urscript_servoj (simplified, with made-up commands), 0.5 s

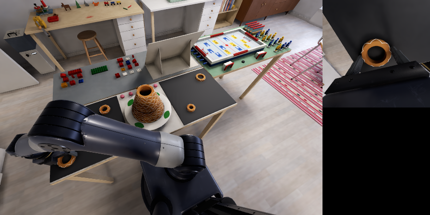R joints -64 61 58 0 61 64, 317 522 23, 0 0 -100, 0 -100 0, 84. Torso joints 482. Base. Camera 5 127 694, 50 -22 -84, -40 -92 0
servoj([-1.1124, 1.0662, 1.0205, 0.0019, 1.0592, 1.1087])
rq_move(61)
set_torso([0.482])
set_base([0.000, 0.000, 0.0000])

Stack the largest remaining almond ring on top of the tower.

servoj([-1.1104, 1.0051, 1.0100, 0.0034, 1.1287, 1.1061])
rq_move(67)
set_base([0.000, 0.000, 0.0001])
